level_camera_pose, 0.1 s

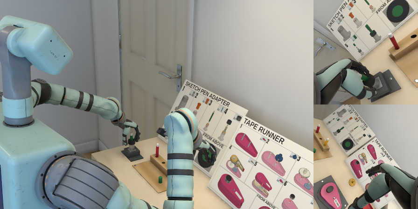R 130 626 1019, 0 100 0, 75 0 66, 81, tips 13 -10 103, 18 89 104, 3 90 105. L -107 781 1477, -1 100 0, -72 -1 -69, 41, tips 13 -13 105, 20 -67 106, 6 -66 106. Camera 851, 0 38 92, 100 0 0
R533657505500600500575500566081t500500500i500500500m500500500 L473695619499600500428499431041t500500500i500500500m500500500

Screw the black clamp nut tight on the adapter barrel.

L474695619500600500461500408041i500501500
